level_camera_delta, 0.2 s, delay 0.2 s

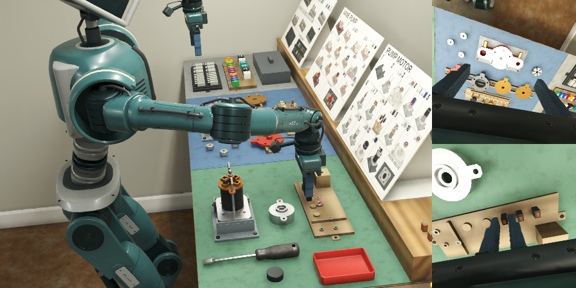R 187 804 1288, 0 100 0, -6 0 100, 16. L -109 543 1815, 0 100 0, -16 0 99, 110. Base. Camera 845, -3 45 89, 100 8 0

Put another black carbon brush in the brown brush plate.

R499509499500501500500 L500500500 B500500500
